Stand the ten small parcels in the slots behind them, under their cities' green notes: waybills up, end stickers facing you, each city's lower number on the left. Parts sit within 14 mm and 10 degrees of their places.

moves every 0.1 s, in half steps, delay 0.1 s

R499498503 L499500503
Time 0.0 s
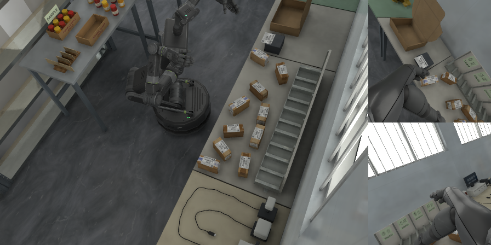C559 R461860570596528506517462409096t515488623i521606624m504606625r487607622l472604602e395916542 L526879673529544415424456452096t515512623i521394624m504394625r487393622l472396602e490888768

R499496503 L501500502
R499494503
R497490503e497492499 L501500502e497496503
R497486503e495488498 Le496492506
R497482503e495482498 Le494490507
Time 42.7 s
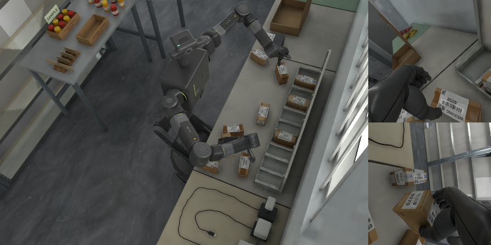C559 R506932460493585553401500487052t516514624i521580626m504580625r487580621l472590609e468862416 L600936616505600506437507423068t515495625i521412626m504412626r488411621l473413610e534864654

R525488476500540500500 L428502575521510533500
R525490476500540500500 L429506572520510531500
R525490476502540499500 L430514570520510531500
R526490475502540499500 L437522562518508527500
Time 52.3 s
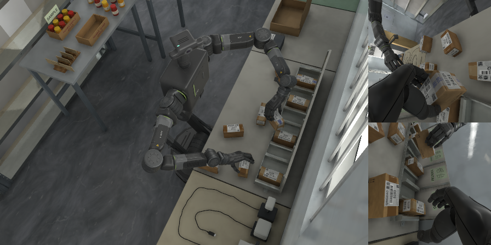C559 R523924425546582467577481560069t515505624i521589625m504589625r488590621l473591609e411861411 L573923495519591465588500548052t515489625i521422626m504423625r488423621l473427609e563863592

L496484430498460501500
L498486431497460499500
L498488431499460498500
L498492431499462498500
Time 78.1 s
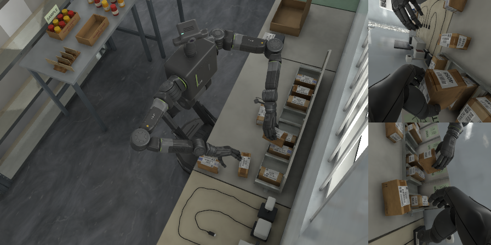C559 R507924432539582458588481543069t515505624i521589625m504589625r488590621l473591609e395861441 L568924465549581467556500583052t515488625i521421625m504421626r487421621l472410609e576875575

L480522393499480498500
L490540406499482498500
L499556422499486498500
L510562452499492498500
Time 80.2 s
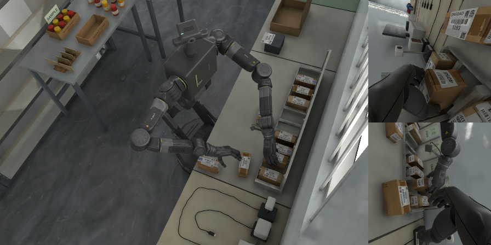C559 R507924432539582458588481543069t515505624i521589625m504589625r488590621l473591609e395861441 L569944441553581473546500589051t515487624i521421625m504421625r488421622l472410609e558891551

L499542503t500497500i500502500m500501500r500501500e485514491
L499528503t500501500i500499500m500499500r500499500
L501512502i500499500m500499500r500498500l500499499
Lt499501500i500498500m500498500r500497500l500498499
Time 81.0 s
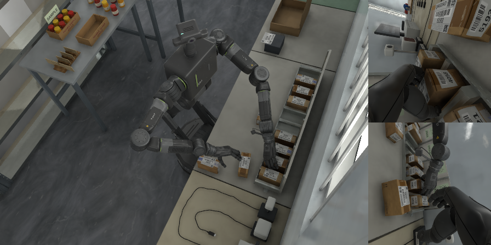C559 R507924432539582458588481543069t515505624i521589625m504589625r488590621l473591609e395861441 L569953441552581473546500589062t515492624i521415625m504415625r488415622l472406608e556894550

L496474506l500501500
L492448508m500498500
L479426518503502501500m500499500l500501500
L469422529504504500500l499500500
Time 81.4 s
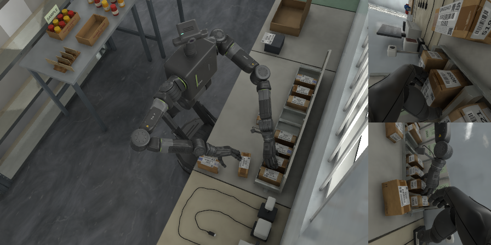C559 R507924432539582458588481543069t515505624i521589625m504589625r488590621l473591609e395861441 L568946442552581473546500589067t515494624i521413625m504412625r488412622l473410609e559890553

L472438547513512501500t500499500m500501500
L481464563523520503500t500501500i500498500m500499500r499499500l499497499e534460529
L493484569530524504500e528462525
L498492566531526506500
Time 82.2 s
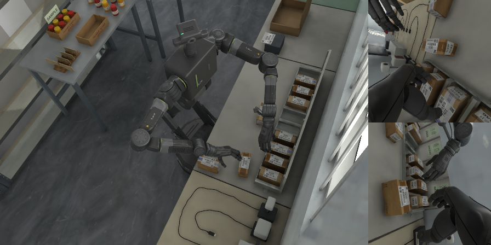C559 R507924432539582458588481543069t515505624i521589625m504589625r488590621l473591609e395861441 L563935465542590486570477568069t515495624i521411625m504411625r487411622l473411609e570880563

L502500565527528508500
L502500565526528510500
L504498564524528511500
L504498564524528511500
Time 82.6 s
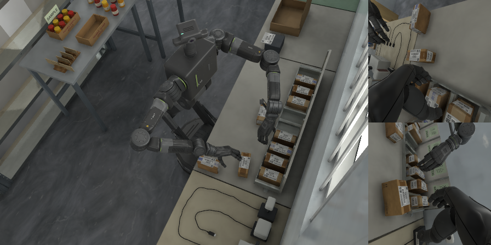C559 R507924432539582458588481543069t515505624i521589625m504589625r488590621l473591609e395861441 L563936478535594495583471547069t515495624i521411625m504411625r487411622l473411609e572879566

L504498564524528511500
L502500565524528511500
L502498565523528512500
L502498565523528514500
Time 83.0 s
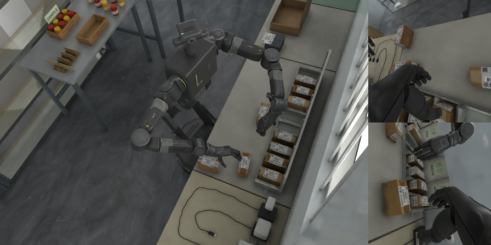C559 R507924432539582458588481543069t515505624i521589625m504589625r488590621l473591609e395861441 L563936491527596505593472524069t515495624i521411625m504411625r487411622l473411609e573878568

L504500564522530515500
L501500563522530515500
L501500563520528515500
L502500565521528517500
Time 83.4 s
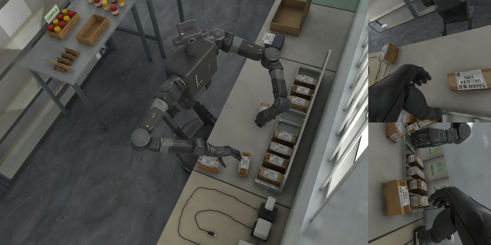C559 R507924432539582458588481543069t515505624i521589625m504589625r488590621l473591609e395861441 L564936504520597515598480500069t515495624i521411625m504411625r487411622l473411609e573879570

L504502564519528518500
L503506562519528518500
L502510560516528517500e503496507
L500516556516526517500e503486503
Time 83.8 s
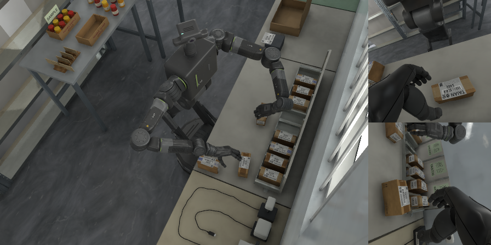C559 R507924432539582458588481543069t515505624i521589625m504589625r488590621l473591609e395861441 L564937517511596524597494478069t515495624i521411625m504411625r487411622l473411609e574880572

L502524545513520514500e501486497
L501530532508514509500e498492496
L501518517
L499506507501502502500
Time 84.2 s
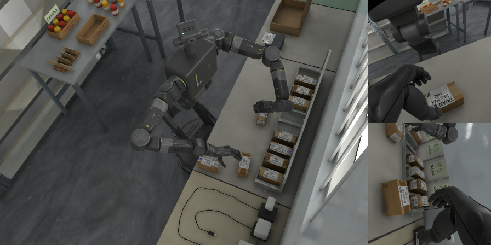C559 R507924432539582458588481543069t515505624i521589625m504589625r488590621l473591609e395861441 L564942526507595530594505465069t515495624i521411625m504411625r487411622l473411609e574878571

hold
hold
hold
R482498495500504500500 L501516506
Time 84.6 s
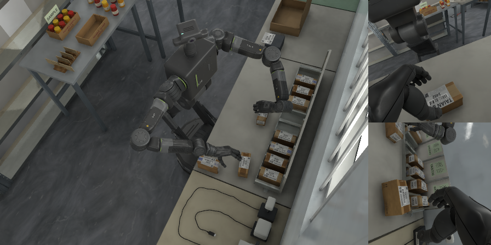C559 R507924432539582458588481543069t515505624i521589625m504589625r488590621l473591609e395861441 L564943526506595531594505465069t515495624i521411625m504411625r487411622l473411609e574878571

R462498484500510500500 L503534512
R440498472501516502500 L502546514
R427496462501520502500 L500548511t500497500i500503500m500503500r500503500l500501500
R418496457500524500500e429530552 L501546506t500495500i500505500m500505500r500505500l500503500e492516497
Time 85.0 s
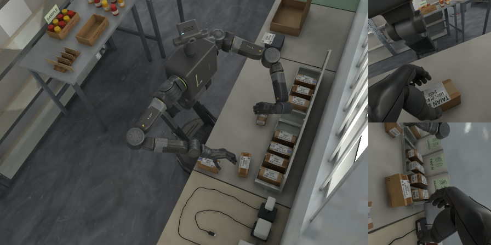C559 R495924426534583455592481534069t515505624i521589625m504589625r488590621l473591609e383867448 L564951528506595531594505465068t515495624i521412625m504412625r487411622l473412610e573882572

R415498454500524500500 L502536504i500505500m500505500l499502500e492518491
R410500454501524502500 L502520504t500495500i500505500m500505500r500505500l499499499
R415496454498524501500 Lt500496500i500505500m500505500r500505500l499494498
R418498457498524501500e452522556 L501500502t500496500i500505500m500505500r500505500l499493498
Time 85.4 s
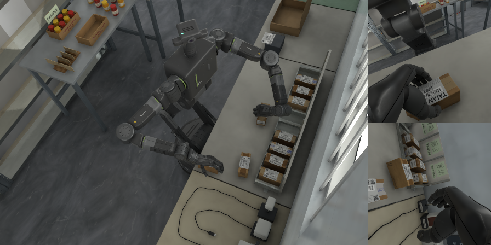C559 R475924415525583449597481516069t515505624i521589625m504589625r488590621l473591609e371871459 L564956528506595530594505465055t515489624i521419625m504419625r487419622l474416610e572885571

R423498459497522499500 Lt500501500i500505500m500505500r500505500
R438498468497518499500 Lt500498500i500501500m500501500r500505500
R457498477498512501500 Lt500492500i500502500
R477498488 Lt500486499i500504500m500501500r500501500
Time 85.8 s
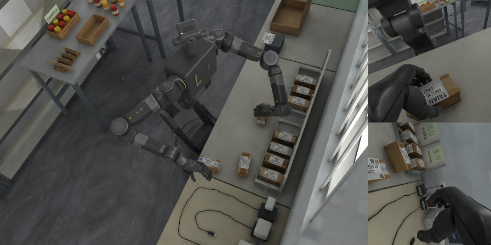C559 R463924409519582446598481505069t515505624i521589625m504589625r488590621l473591609e364873468 L564956528506595530594505465054t516489625i521420625m504420626r487422622l473412610e572885571

R495498498500502500500 Lt500485498i500505499m500503499r500502500
Lt500485498i500507499m500504499
L501496502i500508499m500505499
L501474502
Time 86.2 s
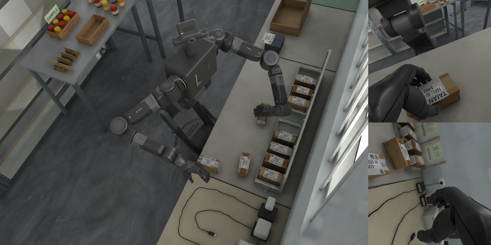C559 R463924408519582446598481505069t515505624i521589625m504589625r488590621l473591609e364873469 L565956528506595530594505465052t516487624i521420625m504421625r487422622l473412610e572885571

L504446505500502500500
L516420517500510500500
L529408531500518500500e522428521
L546416546500528500500e519410520
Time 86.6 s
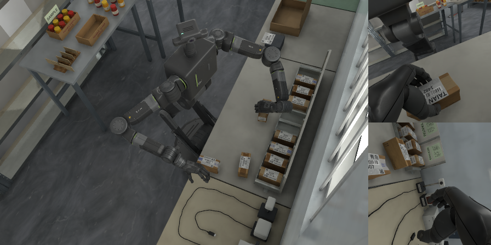C559 R463924408519582446598481505069t515505624i521589625m504589625r488590621l473591609e364874469 L569940532509595530590505457051t516487624i521420625m504421625r487422622l473412609e576876574

L558434558500536500500e514410522
L562454563502540499500e509430526
L563466564502540499500e506440528
R501498502 L562476563501540502500e506456534
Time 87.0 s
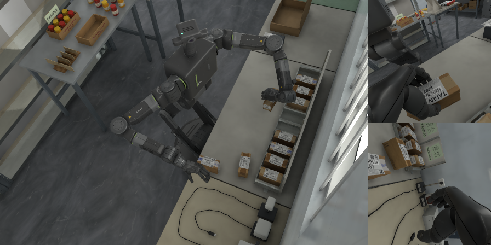C559 R463924408519582446598481505069t515505624i521589625m504589625r488590621l473591609e364874469 L582932544517595526574505433051t516487624i521420625m504421625r487422622l473412609e578860580

L565480564500540500500e507464541
L563484564500540500500
L563484564502540499500
L562482563502538499500
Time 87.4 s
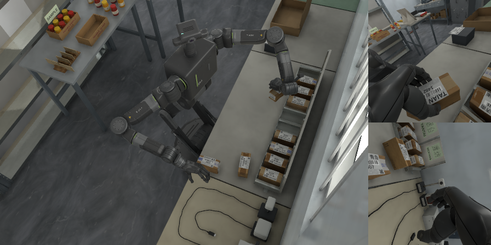C559 R463924408519582446598480505069t515505624i521589625m504589625r488590621l473591609e364874468 L594929555523595521555505417051t516487624i521420625m504421625r487422622l473411609e580854590

L562484563500538500500t499487498r501503499
L564484562500540500500
L563484564500540500500
L562482563500540500500
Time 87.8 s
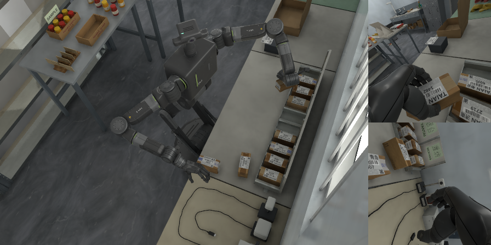C559 R463924408519582446598480505069t515505624i521589625m504589625r488590621l473591609e364874469 L607926568528595513530505405052t515488624i521421625m504421625r488422622l473411609e580850602

L563484564500540500500
L565484564499540498500
L565484564501538497500
L564484562502538499500
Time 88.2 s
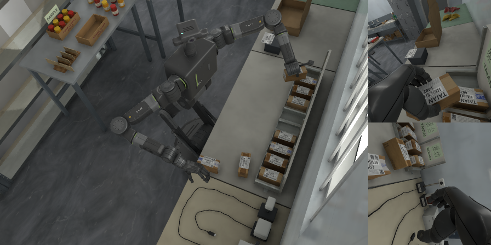C559 R463924409519582446598480505069t515505624i521589625m504589625r488590621l473591609e364874468 L620923581531595505502505400052t515488624i521421625m504421625r488422622l473411609e578848617

L564486562500540500500e483520581
L564490562500540500500e479534588
L566498561500538500500e476534580
L568512556499536498500e478534564
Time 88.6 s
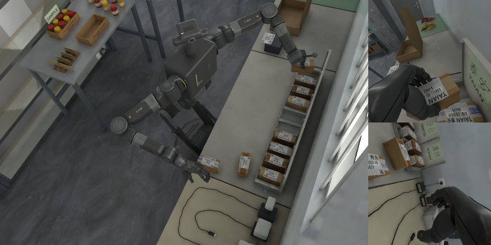C559 R463924409519582446598480505069t515505624i521589625m504589625r488590621l473591609e364874469 L634921593530595496473505404052t515488624i521421625m504421625r488422622l473411609e574853634

L565530550499534498500e483532547
L553558532500524500500e497530514
L539576509500514500500e510530487
L524576494e517532473
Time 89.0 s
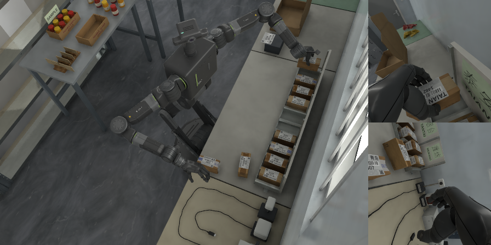C559 R463924409519582446598481505069t515505624i521589625m504589625r488590621l473591609e364873469 L645934600529595491456505410052t515488624i521421625m504421625r488422622l473411609e573859638

L514560492499500498500
L507534495
L501510497
hold
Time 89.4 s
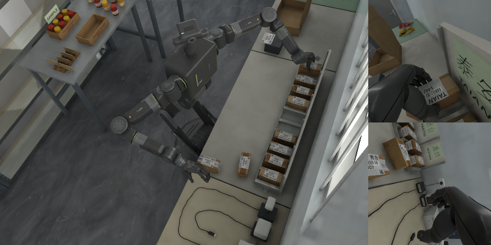C559 R463924409519582446598481505069t515505624i521589625m504589625r488590621l473591609e364873468 L647940599530595491456505410052t515488624i521421625m504421625r488422622l473411609e575863635

hold
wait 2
Lt501486499i500506500r500502500
R500500496 L500500496
hold
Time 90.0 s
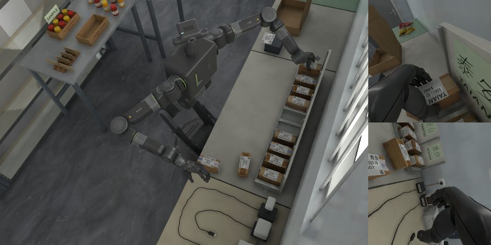C559 R463924409519582446598481505069t515505624i521589625m504589625r488590621l473591609e364873468 L647940599530595491456505410052t515488624i521421625m504421625r488422622l473411609e575863634

hold
hold
L506516499500504500500
L511536500502506499500
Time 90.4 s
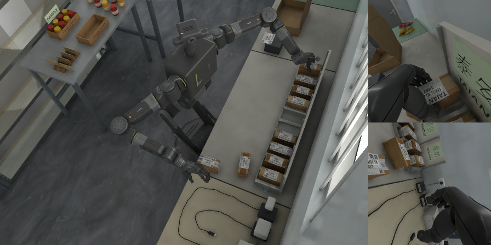C559 R463924408519582446598481505069t515505624i521589625m504589625r488590621l473591609e364873468 L647941598530595490456505410052t516487624i521420626m504421625r488422622l473411609e575863634

L509550500
L504550500500502500500t500490499i500505499m501503499
L500542500t500497500i500502500m500501500r500501500l500499500
L498530501t500501500i500499500m500499500r500499500
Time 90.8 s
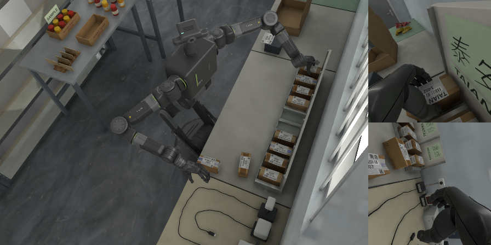C559 R463924408519582446598481505069t515505624i521589625m504589625r488590621l473591609e364873468 L648951598530595490454505412052t516488624i521420625m504421625r488422622l473411609e577867630

L498514501t500501500i500498500r500498500
L500504500t500501500i500498500m500498500r500498500l500498499
Lt500502500i500497500m500497500r500497500l500497499
L499500498t500505500i500495500m500493500r500493500l500494498
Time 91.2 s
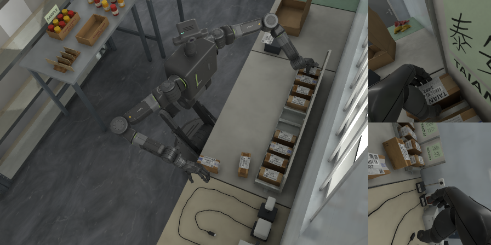C559 R463924408519582446598480505069t515505624i521589625m504589625r488590621l473591609e364873468 L648954598530595490454505412057t516490624i521418626m504419625r488419622l473409609e577868629

Li500495500r500493500
L499496498t499503500l500499499
L496474502t499500500
L491448504l500502501
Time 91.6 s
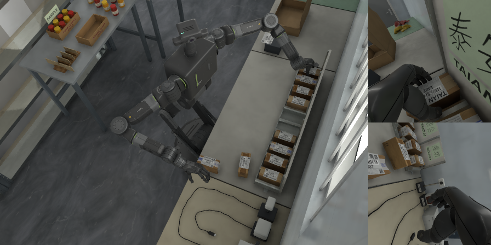C559 R463924408519582446598481505069t515505624i521589625m504589625r488590621l473591609e364873468 L648953598530595490454505412066t515494624i521413626m504413625r488413622l473407608e577868630

L476424506l499501500
L461418500500504500500l499501500
L442436473499512503500
L431462441498518505500t500502500i500498500m500499500r500498500l500499500e492482512
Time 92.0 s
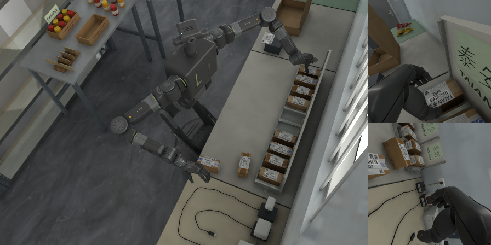C559 R463924408519582446598481505069t515505624i521589625m504589625r488590621l473591609e364873468 L642938598530595489452505412066t515494624i521413626m504413625r488412622l472410608e573862640

L428482418498522505500e504486489
L432492409498524505500e510490478
L434498409498524505500e513492470
L434498409496524506500
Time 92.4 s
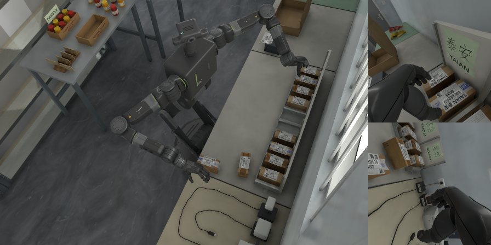C559 R463924408519582446598481505069t515505624i521589625m504589625r488590621l473591609e364873468 L625935579524596483437502422069t515495624i521411626m504412625r488411622l472408608e574860636

L434498409495524504500
L436498408495524504500
L437500410495524504500
L436500408493524503500e516494447
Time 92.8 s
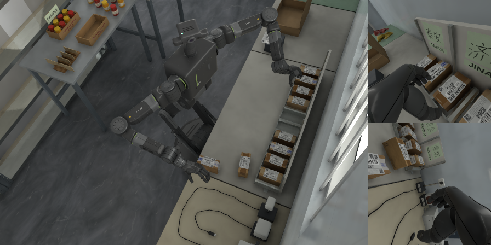C559 R463924408519582446598480505069t515505624i521589625m504589625r488590621l473591609e364874468 L611934560518596477425498434069t515495624i521411626m504412625r488411622l472409608e578859627

L435500410493524503500e515494443
L434498409494524502500e514494437
L435500410494524502500e511502430
L436498408494524501500e509502426
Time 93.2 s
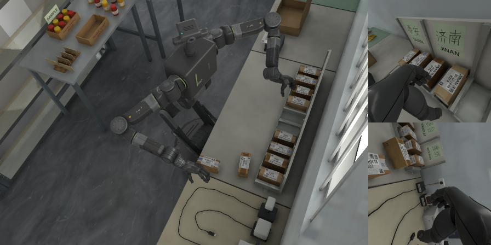C559 R463924408519582446598481505069t515505624i521589625m504589625r488590621l473591609e364874468 L599935543513595471416495446069t515495624i521411626m504412625r488411622l472409608e581859613

Re500500500 L435498410492524501500e506502428
L437498410492522501500
L436502412492524501500
L437498410491524500500
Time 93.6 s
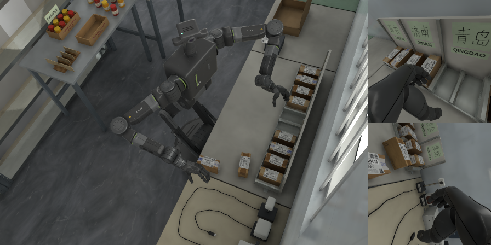C559 R463924408519582446598481505069t515505624i521589625m504589625r488590621l473591609e364874468 L585934524507593465408492461069t515495624i521411626m504412625r488411622l472409608e581859598

L438498411491522500500
L435500410491522500500
L435498410490524498500
L436498412490524498500e481504425
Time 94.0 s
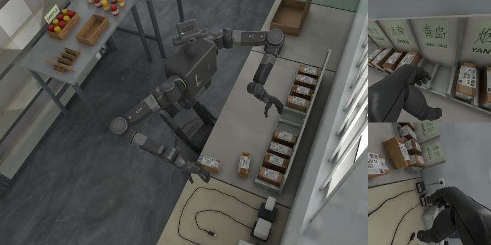C559 R463924408519582446598481505069t515505624i521589625m504589625r488590621l473591609e364874468 L571934504501591459403491478069t515495624i521411626m504412625r488411622l472409608e579862582

L435498410488522498500
L435498410488522498500
L435498410488522498500
L436500412489522496500
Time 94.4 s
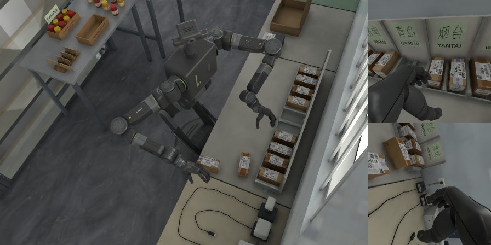C559 R463924408519582446598481505069t515505624i521589625m504589625r488590621l473591609e364874468 L557934485495588453401491494069t515495624i521411626m504412625r488411622l472409608e573864567

L435500410489522496500
L435500410488522497500
L435500410488520497500
L437502414487520495500
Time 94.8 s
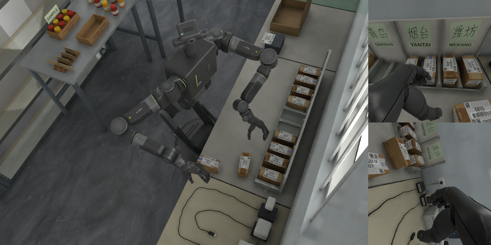C559 R463924408519582446598481505069t515505624i521589625m504589625r488590621l473591609e364874468 L543934466490584447401494510069t515495624i521411626m504412625r488411622l472409608e565868553

L439508415487520495500e452548449
L444516422488518497500e453576462
L458526442490514498500e463582479
L473530464492510497500e468570486
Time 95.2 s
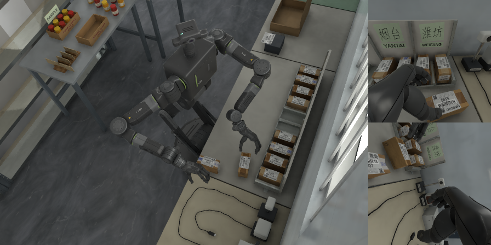C559 R463924408519582446598480505069t515505624i521589625m504589625r488590621l473591609e364873468 L530937448484580442403498524069t515495624i521411626m504412625r488411622l472409608e556880545

L491520484e482540495
hold
hold
L502498504
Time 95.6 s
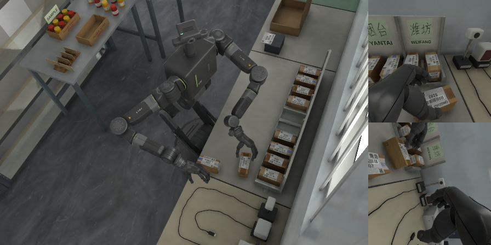C559 R463924408519582446598480505069t515505624i521589625m504589625r488590621l473591609e364874468 L528940445484579441404500527069t515495624i521411626m504412625r488411622l472409608e554885544

hold
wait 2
L502498504
hold
L502498504
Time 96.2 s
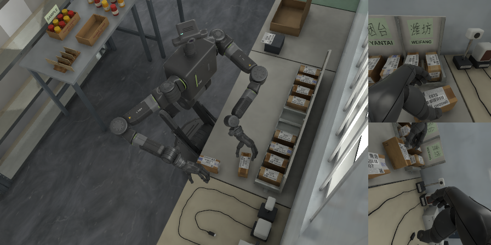C559 R463924408519582446598480505069t515505624i521589625m504589625r488590621l473591609e364874468 L528940445484579441404500527069t515495624i521411626m504412625r488411622l472409608e554885545

hold
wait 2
L499516494e488522497
L498534486e474548496
L497550482501498502500e464568498
